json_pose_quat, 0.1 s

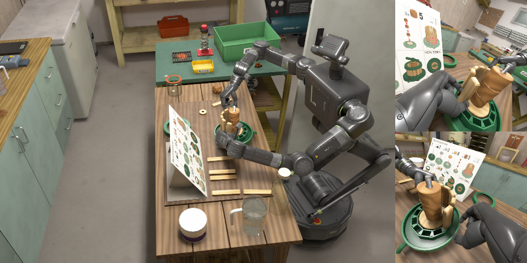R 486 -223 127, -2 42 -91, 100 6 1, 16, tips 15 25 125, 16 70 126, 6 43 74, -10 40 66, -21 39 60. L 560 -67 108, -59 -63 -51, -72 69 -1, 11, tips 16 -28 125, 16 -64 125, 7 -44 63, -10 -43 57, -22 -42 51. Base. Camera 1087 1158 1286, -22 -72 -66, -95 32 -4
{"right": {"position": [0.486, -0.223, 0.127], "rotation": [0.154, -0.668, -0.712, -0.149], "gripper": 0.016, "thumb": [0.015, 0.025, 0.125], "index": [0.016, 0.070, 0.126], "middle": [0.006, 0.043, 0.074], "ring": [-0.010, 0.040, 0.066], "little": [-0.021, 0.039, 0.060]}, "left": {"position": [0.560, -0.067, 0.108], "rotation": [0.455, 0.339, -0.799, 0.199], "gripper": 0.011, "thumb": [0.016, -0.028, 0.125], "index": [0.016, -0.064, 0.125], "middle": [0.007, -0.044, 0.063], "ring": [-0.010, -0.043, 0.057], "little": [-0.022, -0.042, 0.051]}, "base": [0.000, 0.000, 0.000]}

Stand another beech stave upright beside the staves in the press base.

{"right": {"thumb": [0.016, 0.025, 0.125], "index": [0.015, 0.070, 0.126], "little": [-0.022, 0.039, 0.059]}, "left": {"position": [0.560, -0.068, 0.107], "gripper": 0.014, "thumb": [0.016, -0.026, 0.125], "index": [0.016, -0.068, 0.125], "ring": [-0.010, -0.043, 0.056], "little": [-0.021, -0.042, 0.051]}}
